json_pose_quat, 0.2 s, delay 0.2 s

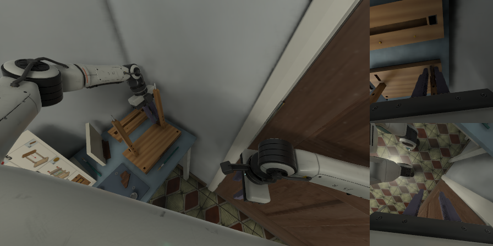R 301 -130 826, 0 0 -100, 100 9 0, 48. L 549 280 780, -11 -28 -95, 93 -37 0, 20. Base. Head 14 53. Camera 143 18 1351, 59 15 -80, 25 -97 0
{"right": {"position": [0.301, -0.130, 0.826], "rotation": [0.000, 0.674, 0.738, 0.001], "gripper": 0.048}, "left": {"position": [0.549, 0.280, 0.780], "rotation": [0.087, 0.817, 0.556, -0.126], "gripper": 0.020}, "base": [0.000, 0.000, 0.000], "head": [0.248, 0.920]}

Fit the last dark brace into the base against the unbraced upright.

{"left": {"position": [0.538, 0.301, 0.848], "rotation": [0.084, 0.818, 0.557, -0.115]}}
